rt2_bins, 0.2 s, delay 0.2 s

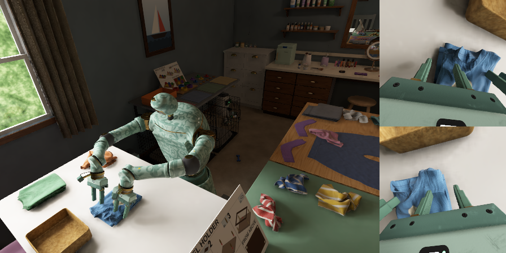R 717 -67 42, 36 16 -92, 9 -99 -13, 52. L 704 99 43, 38 -10 -92, 7 -99 14, 53. Base. Camera 1081 853 920, -69 -53 -49, -59 81 -6

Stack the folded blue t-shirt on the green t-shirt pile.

0 128 128 122 128 128 128 135 128 128 122 127 128 128 131 128 128 128
